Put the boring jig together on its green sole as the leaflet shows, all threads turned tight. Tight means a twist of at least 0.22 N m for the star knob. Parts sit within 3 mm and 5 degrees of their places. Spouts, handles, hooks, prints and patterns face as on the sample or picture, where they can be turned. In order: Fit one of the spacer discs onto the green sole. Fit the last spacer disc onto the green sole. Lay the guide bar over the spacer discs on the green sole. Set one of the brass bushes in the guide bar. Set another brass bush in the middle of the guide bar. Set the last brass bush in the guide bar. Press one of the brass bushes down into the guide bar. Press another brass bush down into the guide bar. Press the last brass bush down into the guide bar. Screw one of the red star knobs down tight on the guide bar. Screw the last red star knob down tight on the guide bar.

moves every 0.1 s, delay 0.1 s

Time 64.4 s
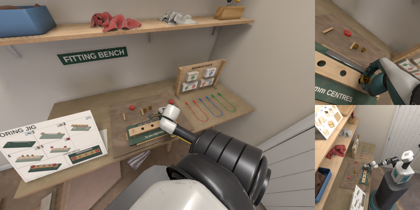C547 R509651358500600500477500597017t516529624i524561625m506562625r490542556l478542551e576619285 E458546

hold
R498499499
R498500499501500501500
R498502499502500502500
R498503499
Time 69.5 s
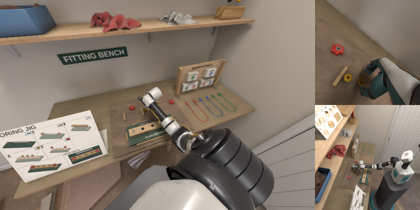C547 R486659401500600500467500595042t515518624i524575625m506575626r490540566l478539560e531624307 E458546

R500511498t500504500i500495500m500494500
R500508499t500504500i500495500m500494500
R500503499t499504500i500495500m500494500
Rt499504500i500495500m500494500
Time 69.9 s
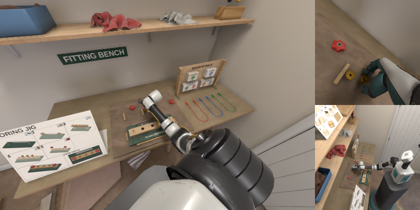C547 R486664400500600500467500595031t516523625i524569625m506568626r490540566l478539560e531624307 E458546

Rt500505500i500495500m500494500
Rt500505500i500494500m500494500
Rt500505500i500494500m500494500
Rt500501499i500499499m500498499
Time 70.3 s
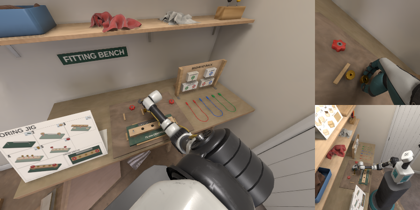C547 R486664400500600500467500595021t515527625i524563626m506562626r490540566l478539560e531624307 E458546

Rt501511497i499496498m500495497r500500499l501500499
Rt502521493i498492497m500492495r500500497l501500497
R499493498t503528490i498488496m500488494
R500487496500499500500t502526491r500500497l501500497
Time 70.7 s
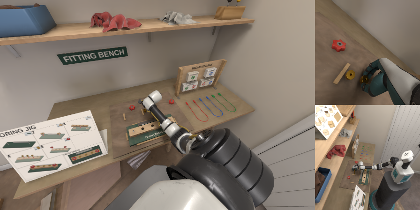C547 R486664400500600500467500595018t515529624i524563625m506560625r490540564l479539558e531624306 E458546

R501478492500496500500i498487496r500500497l501500497
R502471484500493500500t502524492
R503467471500489500500r500500497l500500498
R505468459500484500500l500500498
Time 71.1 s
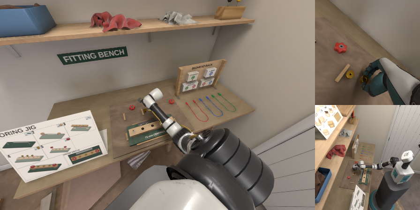C547 R486656396500600500461500592017t515529624i524562625m507560625r490540561l479539555e537624305 E458546

R506475451500480500500r500501497
R507481449500479500500
R506488449499479500500l500501499
R506492449499479500500
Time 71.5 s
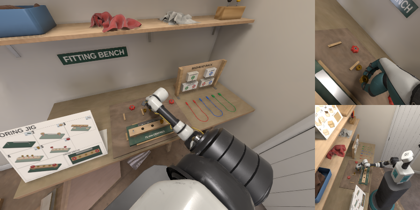C547 R489647378501600501439499579017t515529624i524562625m507560625r490541558l479539553e556623300 E458546

R505497450499480500500r499501499l500501499
R505501452499480500500
R504506459499483500500
R503510467499487500500r500501499l500501499
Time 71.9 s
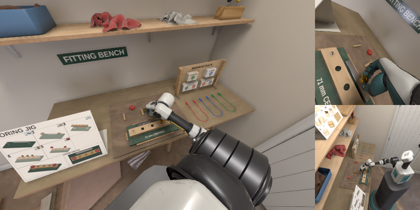C547 R491647359501600501420500560017t515529624i524562625m507560625r490542557l478540552e573617296 E458546

R501510480499492500500
R500508490499496500500
R499504497
R499502499
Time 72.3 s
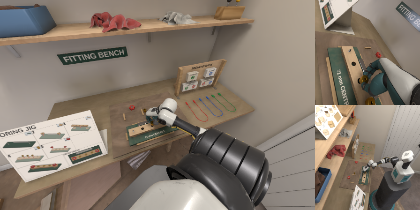C547 R492650352501600500414500551017t515529624i524562625m507560625r490542556l478541551e576616293 E458546

hold
hold
hold
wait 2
R497499500
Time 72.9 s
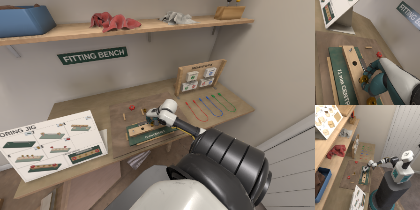C547 R492651352501600500414501551017t515529624i524562625m507560625r490542556l478541551e576616293 E458546

hold
hold
hold
R499499500
R499501501500500502500
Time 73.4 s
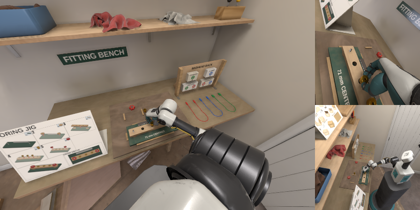C547 R492651352501600500414501551017t515529624i524562625m507560625r490542556l478541551e575617293 E458546

R499502502499500504500
R499503501
R499503500
R499504499
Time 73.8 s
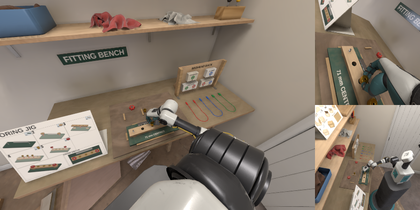C547 R492652353497600499414498551017t515529624i524562625m507560625r490542556l478541551e577615293 E458546

R498504499
R498504499
R499505500
R499499500
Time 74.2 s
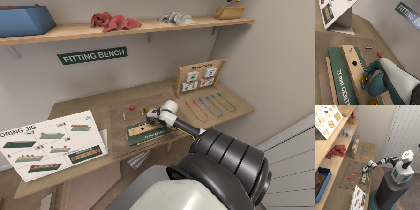C547 R492654353497600499414498551017t515529624i524562625m507560625r490542556l478541551e576616292 E458546

hold
hold
hold
hold
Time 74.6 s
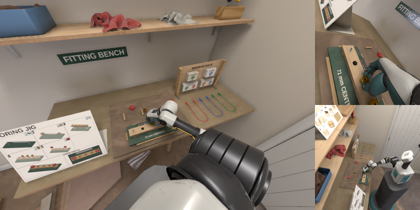C547 R492654353497600499414498551017t515529624i524562625m507560625r490542556l478541551e576616292 E458546

hold
R498498500
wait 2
R498499499
hold
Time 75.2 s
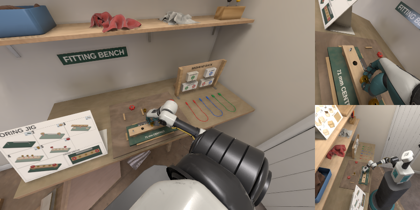C547 R492654353497600499414498551017t515529624i524562625m507560625r490542556l478541551e576616292 E458546

R499499498
R500499499
R500499500
R499500501
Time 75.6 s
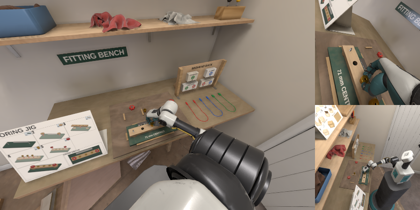C547 R492654353497600499414498551017t515529624i524562625m507560625r490542556l478541551e576616292 E458546

hold
R498501500
R498502499
hold
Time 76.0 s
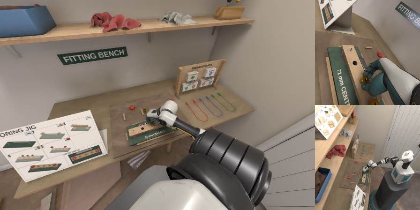C547 R491654353497600499414498551017t515529624i524562625m507560625r490542556l478541551e576617292 E458546

hold
Rt502520494i498490497m499491496r500501500
R499501499t501508498i499496499m500496499
R499500499t500499500i500501500m500501500r500499500
R499499500t500497500i500503500m500503500r500499500
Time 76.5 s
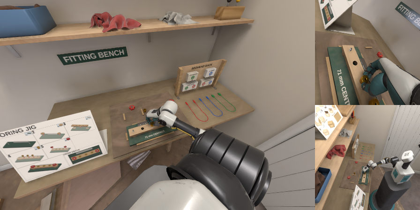C547 R491654353497600499414498551018t515528624i524562626m507560625r490543556l478541551e576616292 E458546

R498494501501500498500t500496500i500505500m500505500
R496489504502499497500t500485500i500516500m500518500r500499502l501498502
R492484512501498498500t500488500m500517500r500499506l501498505
R488483522500497499500t500492500m500511500r500500505l500499504
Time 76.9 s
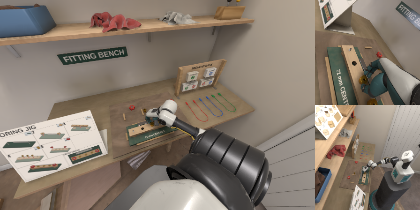C547 R491652354499600501414499551040t515518624i524574626m507573625r490541557l479540552e573617294 E458546

R484486535500495499500r500499503l500500503
R480491543500494499500r500500502l500501503
R478496547500493500500r500500503
R478501547500493500500l500500502
